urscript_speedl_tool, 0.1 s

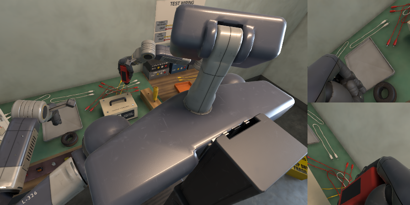R -122 527 686, -11 99 4, -81 -11 58, 36, tips 9 15 123, 22 64 126, 6 67 127, -12 55 122, -28 56 109. L -370 570 381, 0 100 0, 48 0 -88, 0, tips 21 -44 80, 18 -47 124, 6 -43 74, -10 -40 66, -22 -39 59. Base. Camera 789, 6 73 68, 100 -8 0

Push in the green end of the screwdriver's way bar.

speedl(in_tool([0.000, 0.002, -0.022, 0.04, 0.06, -0.62]), a=5) # right
rq_move(200) # right
set_thumb([0.000, 0.000, 0.000]) # right
set_index([0.000, 0.000, 0.000]) # right
set_middle([0.000, 0.000, 0.000]) # right
set_ring([0.000, 0.000, 0.000]) # right
set_little([0.000, 0.000, 0.000]) # right
speedl(in_tool([0.000, -0.003, 0.002, 0.00, 0.00, 0.00]), a=5) # left
rq_move(255) # left
set_thumb([0.000, 0.000, 0.000]) # left
set_index([0.000, 0.000, 0.000]) # left
set_middle([0.000, 0.000, 0.000]) # left
set_ring([0.000, 0.000, 0.000]) # left
set_little([0.000, 0.000, 0.000]) # left
set_base([0.000, 0.000, 0.00])
